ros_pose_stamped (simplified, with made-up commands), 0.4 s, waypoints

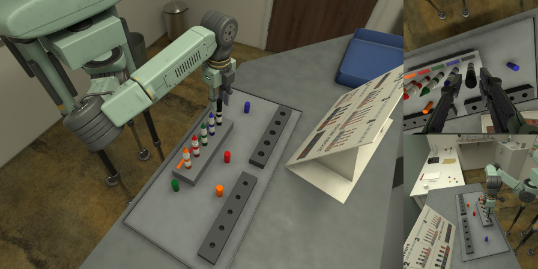R 560 172 151, 0 0 -100, 9 100 0, 34. Base. Camera 934 -261 707, -46 42 -78, 73 69 -5
pose: {position: {x: 0.5602, y: 0.1723, z: 0.1515}, orientation: {x: 0.044, y: 0.999, z: 0.001, w: 0.001}}
gripper: {position: 0.0343}
base: {forward: 0.0000, left: 0.0000, turn_left: 0.000}

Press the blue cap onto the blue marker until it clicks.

pose: {position: {x: 0.5654, y: 0.2111, z: 0.1862}, orientation: {x: 0.044, y: 0.999, z: -0.002, w: 0.001}}
gripper: {position: 0.0337}
base: {forward: -0.0004, left: -0.0004, turn_left: 0.000}
